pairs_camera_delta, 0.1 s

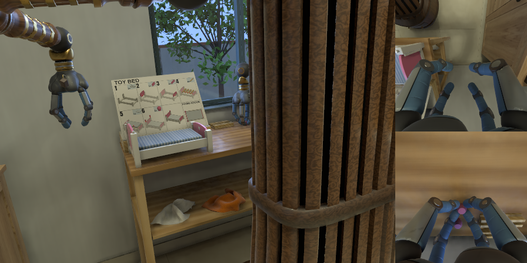R 267 -55 1500, 8 96 26, -90 -4 42, 19, tips 0 -18 178, 20 0 179, 0 20 179, -18 0 178. L -442 -38 972, 8 96 26, -41 27 -87, 61, tips 0 40 178, 40 0 179, 0 -41 179, -40 0 178. Base. Camera 1144, -8 -96 -26

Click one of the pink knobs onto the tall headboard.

R: position x=+0 y=-3 z=-1 grip=-15 thumb thumb_x=+0 thumb_y=+12 thumb_z=-7 index index_x=-20 index_y=+0 index_z=-11 middle middle_x=+0 middle_y=-19 middle_z=-10 ring ring_x=+16 ring_y=+1 ring_z=-9 | L: rotation rx=+0.0 ry=+0.0 rz=+0.1 grip=-1 index index_x=+1 index_y=+1 index_z=+1 middle middle_x=+1 middle_y=+0 middle_z=-1 ring ring_x=+0 ring_y=+0 ring_z=+0 | base forward=+0 left=+0 turn_left=+0.0
